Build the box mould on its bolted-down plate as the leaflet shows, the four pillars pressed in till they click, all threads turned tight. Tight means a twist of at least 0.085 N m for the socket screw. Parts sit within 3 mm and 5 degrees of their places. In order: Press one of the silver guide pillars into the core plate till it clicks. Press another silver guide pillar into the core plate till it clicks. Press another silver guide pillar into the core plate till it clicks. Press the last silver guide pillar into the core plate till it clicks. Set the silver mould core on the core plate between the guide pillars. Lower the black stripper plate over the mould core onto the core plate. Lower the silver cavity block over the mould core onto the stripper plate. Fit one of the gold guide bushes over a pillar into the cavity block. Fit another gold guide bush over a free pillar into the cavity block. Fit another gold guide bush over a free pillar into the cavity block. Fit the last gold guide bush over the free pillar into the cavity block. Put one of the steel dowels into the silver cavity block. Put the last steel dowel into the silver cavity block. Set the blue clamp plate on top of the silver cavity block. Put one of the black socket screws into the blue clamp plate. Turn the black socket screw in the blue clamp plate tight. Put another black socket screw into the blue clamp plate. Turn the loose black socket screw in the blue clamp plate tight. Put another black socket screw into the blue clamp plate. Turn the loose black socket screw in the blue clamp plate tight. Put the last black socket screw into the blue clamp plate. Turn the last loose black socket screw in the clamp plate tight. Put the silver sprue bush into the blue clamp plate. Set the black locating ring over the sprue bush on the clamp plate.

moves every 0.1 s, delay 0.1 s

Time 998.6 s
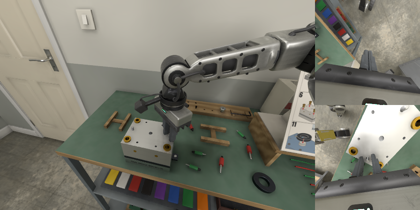C537 R512588320500600501447499585022e583518318 L417563273500600500416500446000e381516211 E479536

R500495500
R500486500
R499480501500503500500
R499479502500507500500
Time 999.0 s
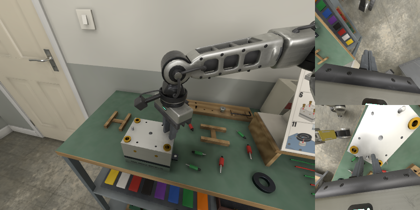C537 R512585320500600500447499585022e584517318 L417563273500600500416500446000e381516211 E479536

R498481504500509500533
R498483506499509499500e497489498
R498488505499507500500
R499495502500503500500
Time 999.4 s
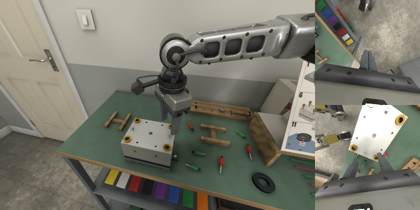C537 R512577321500600500457500590055e583514317 L417563273500600500416500446000e381516211 E479536

R500499500
hold
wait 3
B500500502
B500500509
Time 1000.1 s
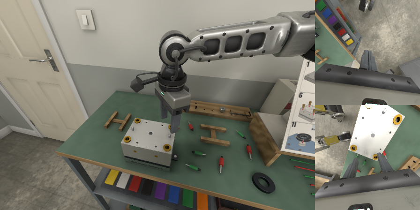C537 R511576322500600500459500591055e583513316 L417563273500600500416500446000e381516211 E479536

B500500519
B500500529
R499500500 B500500539
L499500499 B500500548
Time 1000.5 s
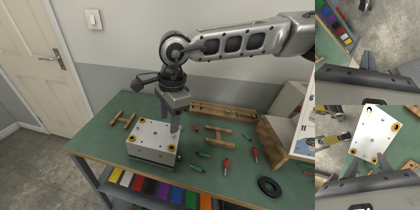C537 R511576322500600500459500591055e582513317 L417563273500600500416500446000e381516210 E479536

R499500500 B500500556
B500500562
B500500569
B500500574
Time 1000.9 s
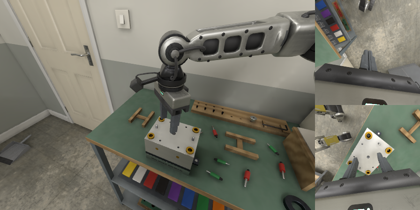C537 R511576322500600500459500591055e583513316 L417563273500600500416500446000e381517211 E479536

R499500500 B500500578
B500500580
B500500581
L500500499 B500500581
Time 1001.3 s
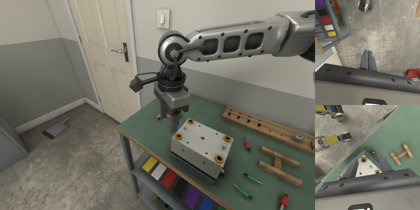C537 R511576322500600500459500591055e582513316 L417563273500600500416500446000e381517211 E479536

B500500580
B500500578
B500500574
B500500569
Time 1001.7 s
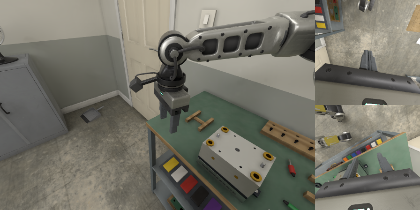C537 R511576322500600500459500591055e582513317 L417563273500600500416500446000e381517211 E479536

B500500562
L500500501 B500500555
R501500500 B500500547
B500500538
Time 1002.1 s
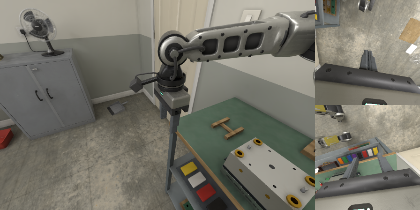C537 R511576322500600500459500591055e583513317 L417563273500600500416500446000e381517211 E479536

L501500500 B500500529
B500500519
R501500500 L501500501 B500500509
B497500502
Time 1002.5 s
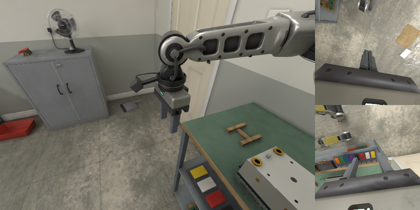C537 R511576322500600500459500591055e583513316 L417563273500600500416500446000e381517211 E479536

B490500499
B481500499
B472500500
B463500500
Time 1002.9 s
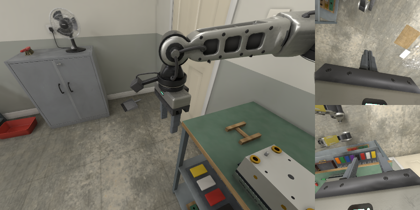C537 R511576322500600500459500591055e584513315 L417563273500600499416500446000e382516210 E479536

B456500500
B449500500
B444500500
B439500500
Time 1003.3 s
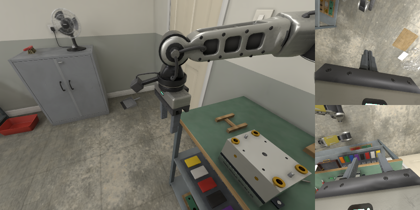C537 R511576322500600500459500591055e583513316 L417563273500600499416500446000e381516211 E479536

B435500500
B431500500
B429500499
B429500499
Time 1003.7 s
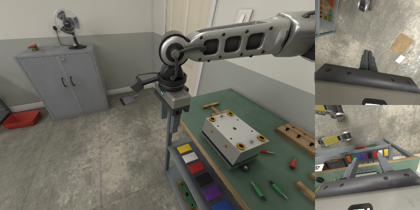C537 R511576322500600500459500591055e583513316 L417563273500600500416500446000e381516211 E479536

B429500500
B430500500
B433500500
B437500500
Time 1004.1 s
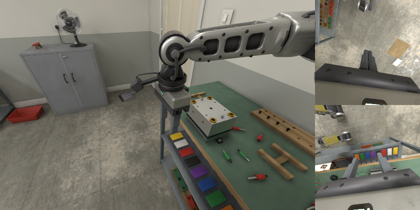C537 R511576322500600500459500591055e583513316 L417563273500600500416500446000e381516211 E479536

B441500500
B446500499
B452500499
B459500500
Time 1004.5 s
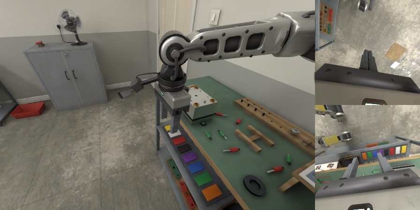C537 R511576322500600500459500591055e583513317 L417563273500600500416500446000e381516211 E479536

B467500500
B476500500
B484500500
B492500500
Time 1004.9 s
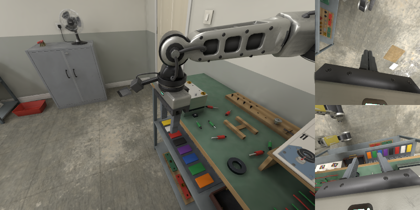C537 R511576322500600500459500591055e583513317 L417563273500600500416500446000e381516212 E479536

B498500498
B501500493
B501500486
B500500479
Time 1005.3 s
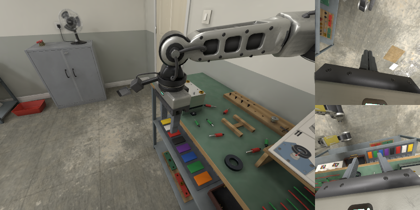C537 R511576322500600500459500591055e583513316 L417563273500600500416500446000e381516211 E479536

R501500500 B499500474
R501500500 B499500468
L501500501 B500500462
B500500456
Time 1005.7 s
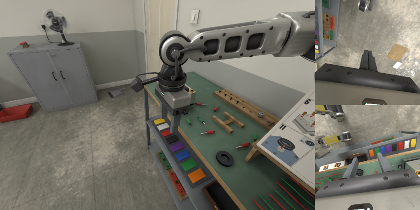C537 R511576322500600500459500591055e583513316 L417563273500600500416500446000e381516211 E479536

B500500450
B500500445
B500500441
R501500500 B500500437
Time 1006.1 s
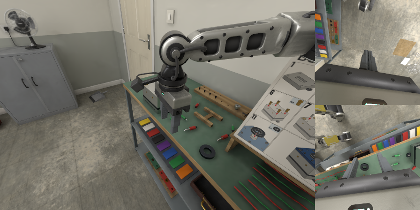C537 R512576322500600500459500591055e583513316 L417563273500600500416500446000e381516212 E479536

B500500432
R501500500500501500500 B500500428
R500500500 B500500425
B500500422
